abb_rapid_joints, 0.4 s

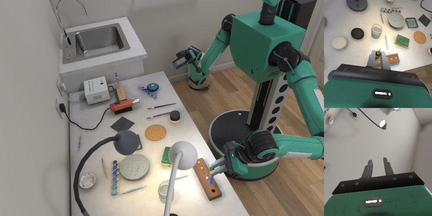R joints 33 3 -32 126 8 -48 57, 588 37 1095, 78 59 21, -56 52 65, 32. L joints 32 64 -7 92 -99 75 -14, 648 535 945, 62 -30 -72, -38 -92 5, 16. Torso joints 517. Base. Camera 937 931 1697, -21 -71 -67, -93 35 -8
T_ROB_R: MoveAbsJ [32.6,3.2,-31.7,125.6,7.9,-47.8,57.0], vmax, fine, tool0;
T_ROB_R: g_MoveTo 32.1;
T_ROB_L: MoveAbsJ [32.0,64.0,-6.6,92.4,-99.5,75.3,-14.1], vmax, fine, tool0;
T_ROB_L: g_MoveTo 15.6;
Set_torso [517.2];
Set_base [0.0,0.0,0.0];

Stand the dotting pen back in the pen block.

T_ROB_L: MoveAbsJ [24.7,64.5,-4.9,92.7,-101.4,68.7,-17.2], vmax, fine, tool0;
T_ROB_L: g_MoveTo 0.0;
